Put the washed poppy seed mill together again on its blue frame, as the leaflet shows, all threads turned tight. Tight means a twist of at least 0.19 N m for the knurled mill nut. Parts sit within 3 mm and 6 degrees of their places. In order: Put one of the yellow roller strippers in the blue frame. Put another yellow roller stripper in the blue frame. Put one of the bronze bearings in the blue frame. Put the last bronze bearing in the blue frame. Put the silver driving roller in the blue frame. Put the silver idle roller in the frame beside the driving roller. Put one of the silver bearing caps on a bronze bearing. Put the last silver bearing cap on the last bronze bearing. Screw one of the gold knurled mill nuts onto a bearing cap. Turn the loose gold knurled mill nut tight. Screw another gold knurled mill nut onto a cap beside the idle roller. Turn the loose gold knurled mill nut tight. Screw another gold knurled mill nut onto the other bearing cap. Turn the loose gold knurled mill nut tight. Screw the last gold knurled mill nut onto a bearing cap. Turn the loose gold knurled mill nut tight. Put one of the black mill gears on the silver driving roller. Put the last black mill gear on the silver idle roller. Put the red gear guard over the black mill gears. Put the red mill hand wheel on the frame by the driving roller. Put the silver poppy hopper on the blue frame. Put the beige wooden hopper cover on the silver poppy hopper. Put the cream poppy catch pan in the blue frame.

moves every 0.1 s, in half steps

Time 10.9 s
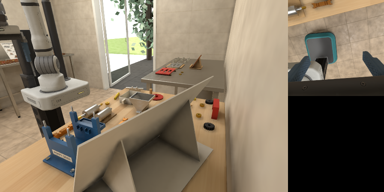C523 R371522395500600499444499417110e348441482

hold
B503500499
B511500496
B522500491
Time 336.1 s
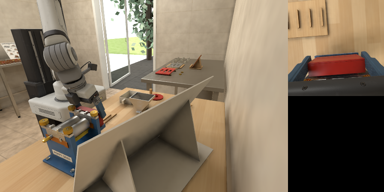C523 R446568379514595528590499457103e406448422

hold
hold
R500502500500500500510
hold
hold
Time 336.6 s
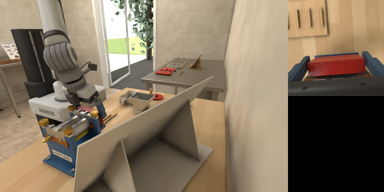C523 R446568379514595527590499457110e406448421

hold
hold
hold
R497480495
R495460489
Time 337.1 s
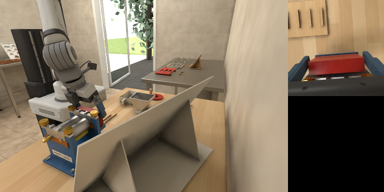C523 R445566378514595528590499457110e406448422

R493442483
R495438484
R505436497499502503500
R519442518499504506500
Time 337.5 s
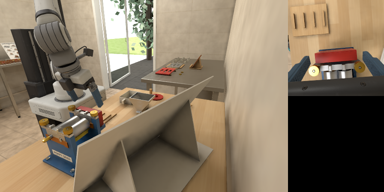C523 R445553377513595527590500456110e402445428

R540460550496508512500
R557482575494514520460
R565498589493518526460
R566504590490522528460
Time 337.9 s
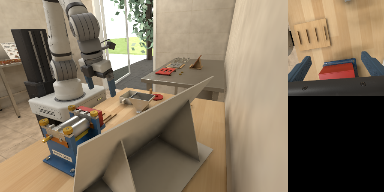C523 R457550391501598522584511447100e403443436

R566508590488524529460
R565510592486524530460
R565514592485522529460
R565516592484522527468
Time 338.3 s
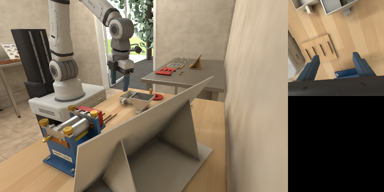C523 R470552410484598513571521433064e411444440

R565518592484524527500
R565518592484524527500
R564520590483524525500
R564520590481522526500
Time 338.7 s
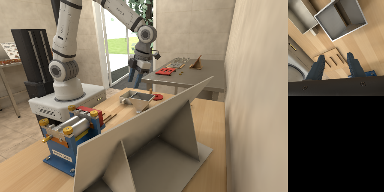C523 R484555428467594506554524419046e426449443

R563522588480522525500
R564526590479522526500
R561528589478522524500
R561528589478522524500
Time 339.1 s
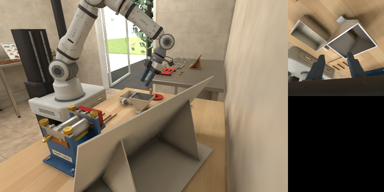C523 R497560446451587498537519409046e446459450

R561530589477520523500
R560534588475520524500
R557540587474518522500
R554546586475516521500
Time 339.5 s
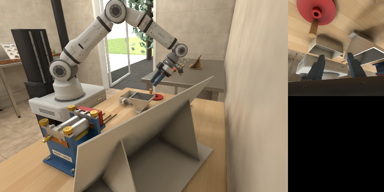C523 R510567463436577491522507403046e464475460

R547556579479514516500
R538564569486510512500
R520562542492506505500
R503552519
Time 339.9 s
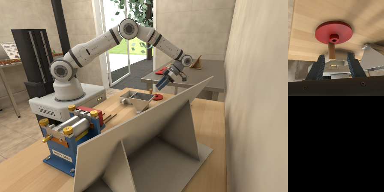C523 R516579475430570488516499401046e476494469

R495530503
hold
hold
hold
hold
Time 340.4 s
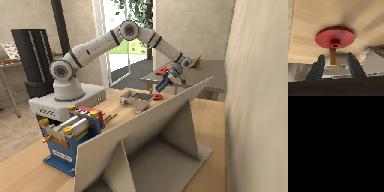C523 R516582475430571488516499401046e477496469

R499508498502506499500
R496518498502512499500
R490532495
R483540497500506500500
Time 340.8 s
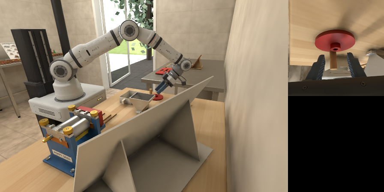C523 R515585475430571493511500401046e477496468

R484536498
R489524498
R494512499
hold
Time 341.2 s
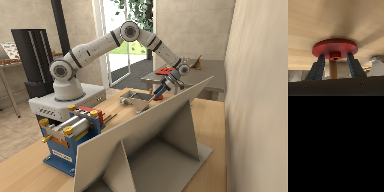C523 R513591474430571493509500400046e478497468

hold
R500502500500500500460
R500502500500500500460
R500502500500500500460
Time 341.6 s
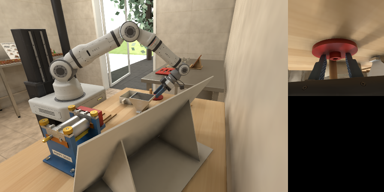C523 R513591474430571493509500400034e478497468

R498502501500500500461
hold
hold
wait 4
R500486500
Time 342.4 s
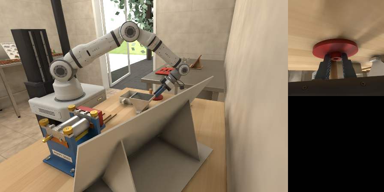C523 R513590474430571493509500400023e478497468

R499464498
R496436493502500499500
R487418484505498497500
R478408469510496493500
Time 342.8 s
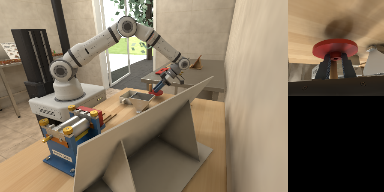C523 R512580473431572494510501400023e474490466

R466406455513494491500
R457410442517492486500
R453418435521492484500
R448428429521490481500
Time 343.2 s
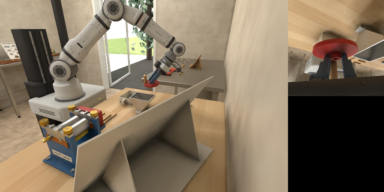C523 R503562462438579500515512402023e460470458

R446434425521490481500
R444440422521488481500
R443442420523488480500
R442448419522488479500
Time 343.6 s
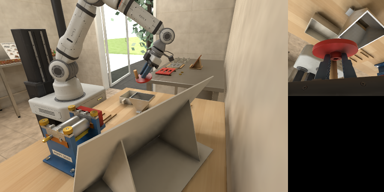C523 R492550447450586508525524406023e440455450

R442450419520488480500
R441454417518488481500
R440458415519488478500
R439460414519488478500
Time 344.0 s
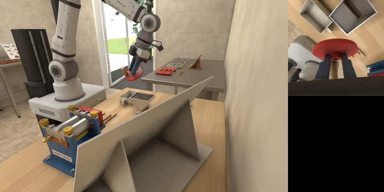C523 R479541431463591517537532413023e422447444

R437462412519488478500
R439466411516486477500
R438468409516486477500
R438470409516486477500
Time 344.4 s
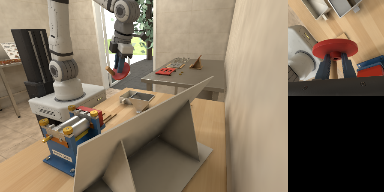C523 R466534413476594526551534421023e407443443

R438474409516488477500
R440478408515488476500
R439482406515488476500
R438484405512486475500
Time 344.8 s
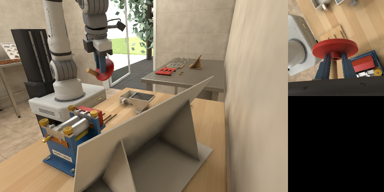C523 R453529395490593535563533430023e401443440

R438488405512486475500
R438492405512488475500
R439498404514488474500
R440504401514488474500
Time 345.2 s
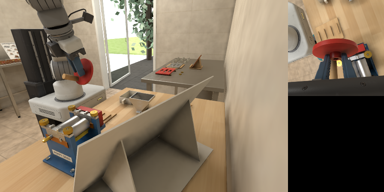C523 R440527376504590542574526438023e400444430

R441510402511488473500
R440516405511488473500
R443524406510488472500
R446536406510488472500
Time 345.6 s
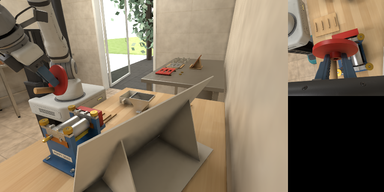C523 R427530357517585550583515447023e398450413

R450546409509490473500
R456560419509490473500
R466574427507490471500
R477590439507492474500
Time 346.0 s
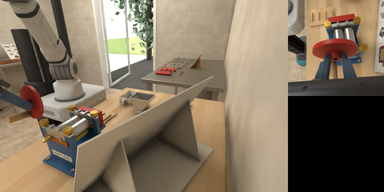C523 R418542340529577557589500454023e394462392

R487600451506494480500
R501606468505496485500
R510604482502498489500
R513582498
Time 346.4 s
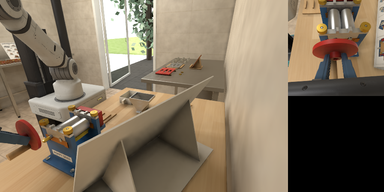C523 R417563333536571561590491457023e392476378

R511554510
R508524509
R503508505
hold
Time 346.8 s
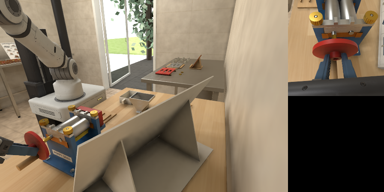C523 R418570334537571560590490457023e393478376

hold
hold
hold
R505500511
R507500522502498499500
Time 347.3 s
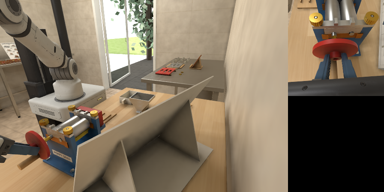C523 R419570335537571560590490457023e393478376

R508498523
R507498517
R507498514
R507500514
